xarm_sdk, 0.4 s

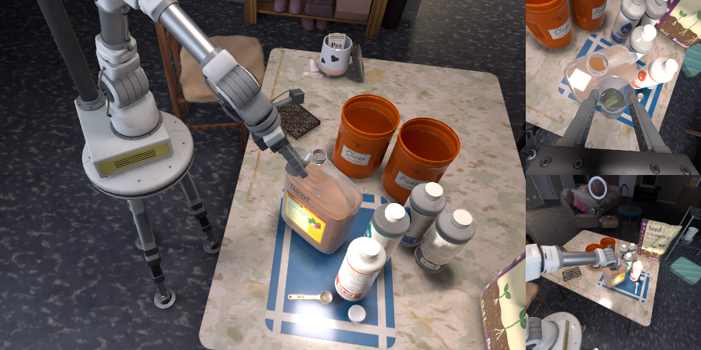R 304 -441 306, 45 -29 -84, -22 -95 21, 46. Camera -23 -911 1021, 27 53 -80, 90 -43 2
arm.set_servo_cartesian([304.5, -441.4, 305.9, 166.1, -29.6, -6.0])
arm.set_gripper_position(488)

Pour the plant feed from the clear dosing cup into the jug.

arm.set_servo_cartesian([307.9, -440.0, 306.0, 165.1, -25.9, -5.4])
arm.set_gripper_position(470)
